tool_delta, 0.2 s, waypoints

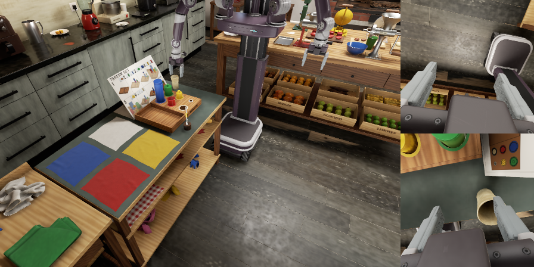R -190 784 1578, -6 99 -11, -87 0 49, 80. L 650 595 1282, 0 100 0, -87 0 49, 94. Base. Camera 931, -1 66 75, 100 2 0

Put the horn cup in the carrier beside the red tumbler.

R477528502500507500500 L500500500
